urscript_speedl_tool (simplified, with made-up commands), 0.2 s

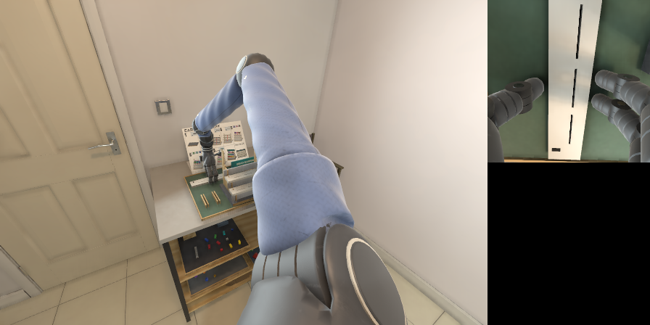R -202 623 947, 0 100 -1, 46 -1 -89, 58, tips 0 -41 176, 15 40 178, -15 40 178. Base. Head -62 28. Camera 654, 0 48 88, 100 0 0

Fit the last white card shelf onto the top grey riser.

speedl(in_tool([0.000, 0.000, 0.000, 0.00, 0.00, 0.00]), a=5)
rq_move(173)
set_thumb([0.000, 0.024, 0.000])
set_index([0.000, -0.026, -0.001])
set_middle([0.000, -0.026, -0.001])
set_base([0.000, 0.000, 0.00])
set_head([0.00, 0.00])
